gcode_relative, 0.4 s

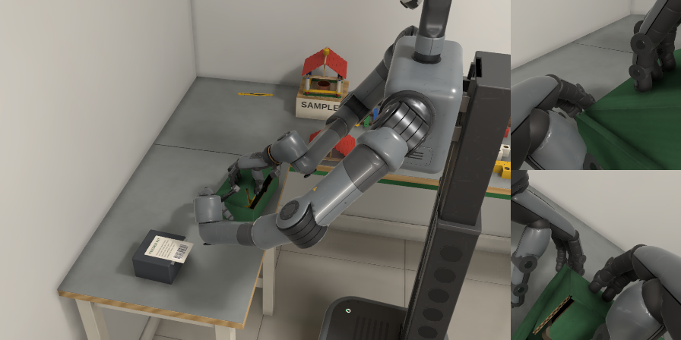R 498 43 111, 17 -2 -99, 98 -11 17, 58, tips 17 9 124, 27 83 125, 6 84 125, -16 81 121. L 563 92 46, -24 -49 -84, -83 56 -8, 84, tips 17 4 124, 28 -98 124, 6 -97 125, -17 -97 121. Base. Camera 81 1265 1152, 24 -76 -61, -96 -30 -1

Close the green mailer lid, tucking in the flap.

T1 G91 G1 X-1.8 Y-0.2 Z-3.8 A-0.3 B-1.4 C0.4 S43.2
T1 M100 (thumb) -0.9 -0.9 0.0
T2 G91 G1 X0.0 Y0.0 Z0.0 A0.0 B0.0 C0.0 S82.3
